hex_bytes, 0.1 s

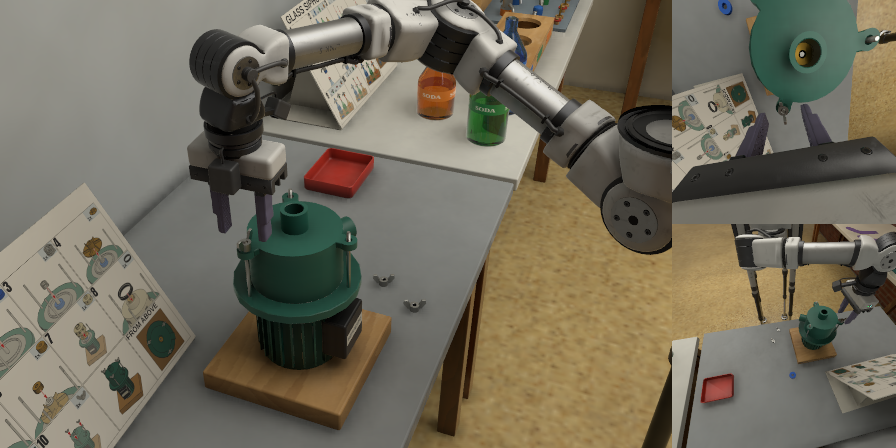R -124 558 800, 1 100 2, 94 0 -35, 46. Base. Camera 845, -1 57 82, 100 1 0

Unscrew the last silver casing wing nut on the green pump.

7FA80184B80080080093F800800800
